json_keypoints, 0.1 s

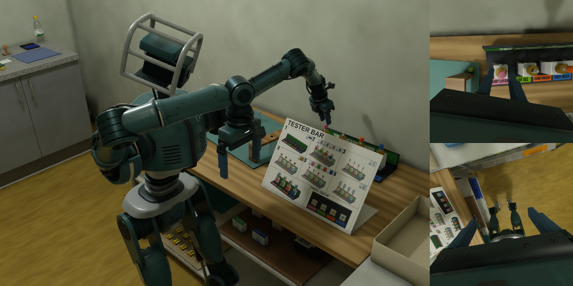R 414 -50 446, 0 0 -100, 0 -100 0, 110. L 126 793 157, 8 33 -94, 96 -27 -1, 32. Base. Camera 1092 -744 1073, -64 58 -50, 68 73 -4
{"right": {"points": [413.6, -49.7, 565.6, 413.6, 15.3, 445.7, 413.6, -114.7, 445.6]}, "left": {"points": [115.9, 753.9, 269.5, 151.0, 786.5, 156.5, 101.1, 800.3, 156.8]}, "base": [0.0, 0.0, 0.000]}

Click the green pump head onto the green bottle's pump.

{"right": {"points": [413.5, -49.5, 565.6, 413.5, 15.5, 445.6, 413.5, -114.5, 445.7]}, "left": {"points": [84.8, 768.0, 284.3, 117.4, 790.6, 168.1, 67.3, 803.8, 168.2]}}
